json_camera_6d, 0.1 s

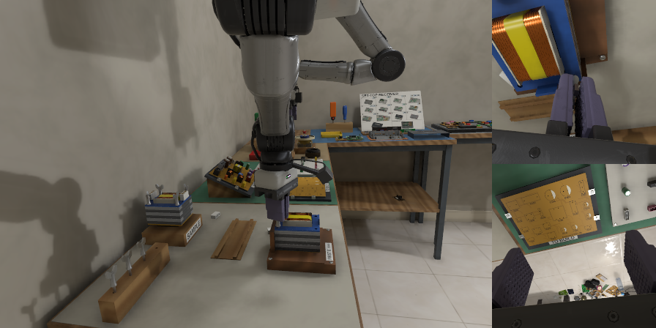R 162 -170 1118, 7 97 25, 30 -26 92, 94. L 69 106 647, 5 97 26, -57 24 -78, 7. Base. Camera 379, -7 -97 -25
{"right": {"position": [0.162, -0.170, 1.118], "rotation": [-0.951, -0.016, 0.310, 0.304, -0.257, 0.917], "gripper": 0.094}, "left": {"position": [0.069, 0.106, 0.647], "rotation": [0.817, 0.106, -0.567, -0.574, 0.240, -0.783], "gripper": 0.007}, "base": [0.000, 0.000, 0.000]}

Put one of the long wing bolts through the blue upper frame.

{"right": {"position": [0.162, -0.170, 1.118], "rotation": [-0.951, -0.016, 0.310, 0.304, -0.257, 0.918], "gripper": 0.094}, "left": {"position": [0.069, 0.109, 0.647], "rotation": [0.817, 0.106, -0.567, -0.574, 0.239, -0.783], "gripper": 0.000}, "base": [0.000, 0.000, 0.000]}
